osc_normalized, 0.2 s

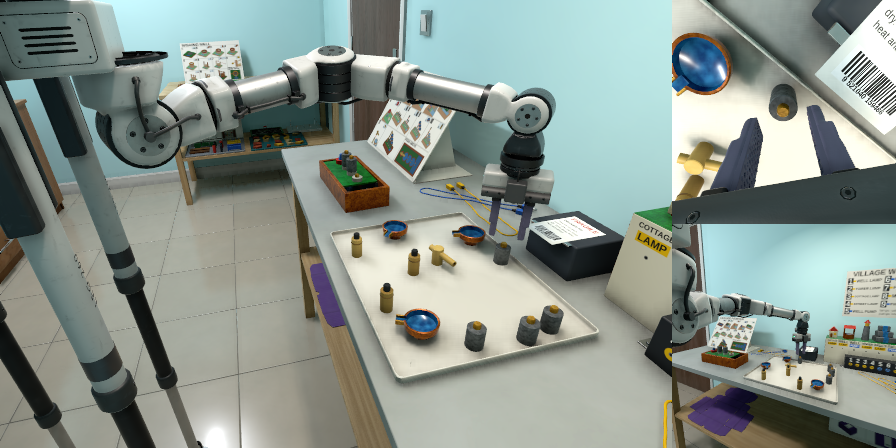R 838 -189 877, 0 0 -100, 71 -70 0, 39. Base. Camera 315 -689 1262, 29 83 -48, 93 -35 -4

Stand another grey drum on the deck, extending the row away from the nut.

[0.003, 0.005, -0.093, 0.000, 0.000, 0.000, 0.28, 0.000, 0.000, 0.000]
